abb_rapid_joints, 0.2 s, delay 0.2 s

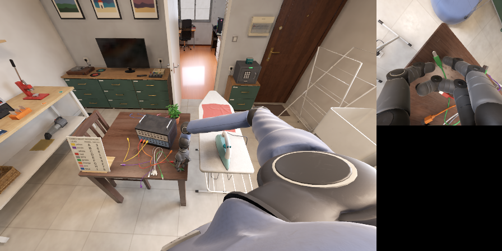R joints 52 51 -85 96 -64 -11 33, 603 -285 772, -12 23 -97, -6 97 24, 0, tips 0 -20 169, 15 17 178, -15 -25 119. Torso joints 911. Base. Camera 127 -53 1731, 61 -39 -69, -54 -84 0
MoveAbsJ [51.9,51.3,-84.5,96.4,-63.6,-10.7,33.2], vmax, fine, tool0;
g_MoveTo 0.0;
Set_thumb [0.0,-20.4,168.8];
Set_index [15.2,16.9,178.0];
Set_middle [-15.2,-25.3,119.1];
Set_torso [910.8];
Set_base [0.0,0.0,0.0];

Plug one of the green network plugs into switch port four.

MoveAbsJ [51.7,51.7,-84.5,96.7,-63.4,-10.9,33.1], vmax, fine, tool0;
Set_thumb [0.0,-20.3,168.9];
Set_index [15.2,16.8,178.0];
Set_middle [-15.2,-25.2,119.0];
